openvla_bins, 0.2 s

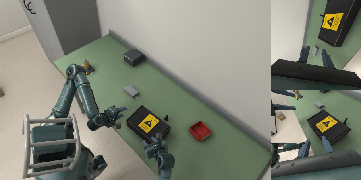R 72 273 1008, -29 -17 94, 93 -30 23, 40. L -72 126 1075, 58 -16 80, -36 83 43, 40. Base. Camera 1136, 0 -61 -79

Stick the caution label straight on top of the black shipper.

128 130 122 128 128 128 93 128 128 128 128 128 128 93 128 128 128
